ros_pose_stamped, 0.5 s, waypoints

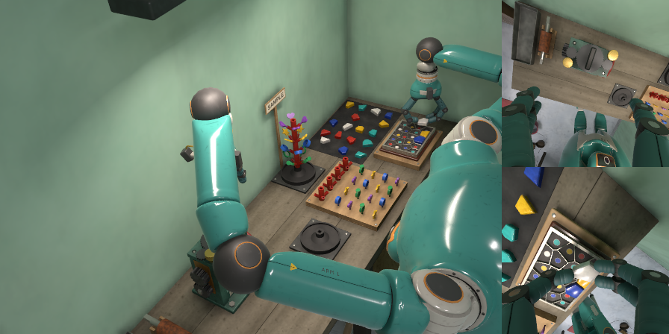R 175 -615 64, 0 7 -100, -92 -38 -2, 26, tips 0 -23 130, 12 19 131, -12 20 131. L 500 79 309, 0 0 -100, 0 -100 0, 126, tips 0 75 145, 12 -74 147, -12 -74 147. Base. Camera 78 821 1080, 34 -70 -63, -93 -34 -13
right_pose: {position: {x: 0.1753, y: -0.6148, z: 0.0639}, orientation: {x: -0.831, y: 0.556, z: 0.022, w: 0.029}}
right_gripper: {position: 0.0256}
right_thumb: {thumb_x: 0.0000, thumb_y: -0.0233, thumb_z: 0.1296}
right_index: {index_x: 0.0115, index_y: 0.0191, index_z: 0.1309}
right_middle: {middle_x: -0.0115, middle_y: 0.0196, middle_z: 0.1307}
left_pose: {position: {x: 0.5002, y: 0.0787, z: 0.3094}, orientation: {x: 1.000, y: 0.002, z: 0.000, w: 0.001}}
left_gripper: {position: 0.1261}
left_thumb: {thumb_x: 0.0000, thumb_y: 0.0751, thumb_z: 0.1454}
left_index: {index_x: 0.0115, index_y: -0.0740, index_z: 0.1466}
left_middle: {middle_x: -0.0115, middle_y: -0.0740, middle_z: 0.1465}
base: {forward: 0.0000, left: 0.0000, turn_left: 0.000}

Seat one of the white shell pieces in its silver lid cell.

right_pose: {position: {x: 0.1641, y: -0.6110, z: 0.0563}, orientation: {x: -0.855, y: 0.517, z: 0.027, w: 0.030}}
right_gripper: {position: 0.0110}
right_thumb: {thumb_x: 0.0000, thumb_y: -0.0176, thumb_z: 0.1271}
right_index: {index_x: 0.0115, index_y: 0.0148, index_z: 0.1293}
right_middle: {middle_x: -0.0115, middle_y: 0.0146, middle_z: 0.1286}
left_pose: {position: {x: 0.5009, y: 0.0786, z: 0.3076}, orientation: {x: 1.000, y: 0.002, z: -0.001, w: 0.001}}
base: {forward: -0.0001, left: 0.0001, turn_left: 0.000}
